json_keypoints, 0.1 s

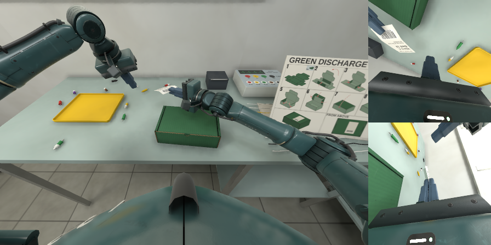R 558 46 160, 61 78 -14, 11 9 99, 0. L 554 195 191, 35 -16 -93, -15 96 -22, 0. Base. Head 0 46. Camera 110 0 439, 70 0 -72, 0 -100 0
{"right": {"points": [485.0, -47.6, 176.9, 556.9, 45.4, 150.5, 559.1, 47.1, 170.4]}, "left": {"points": [513.0, 213.4, 302.0, 552.9, 204.2, 188.7, 555.9, 184.9, 193.1]}, "base": [0.0, 0.0, 0.000], "head": [-0.001, 0.801]}

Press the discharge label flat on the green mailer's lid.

{"right": {"points": [481.6, -42.6, 176.7, 551.1, 52.2, 150.4, 553.3, 54.0, 170.5]}, "left": {"points": [520.7, 212.0, 303.2, 562.6, 202.4, 190.7, 565.7, 182.7, 195.4]}, "base": [0.0, 0.2, 0.000]}
